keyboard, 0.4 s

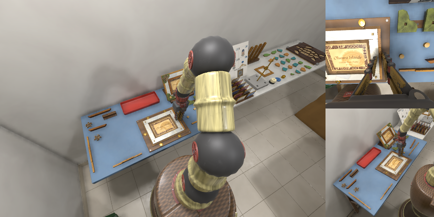R 112 847 527, -1 100 -1, 90 1 44, 18. Base. Camera 899, 0 81 58, 100 0 0

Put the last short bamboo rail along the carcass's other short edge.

> a50 r24 s44 q14 z10
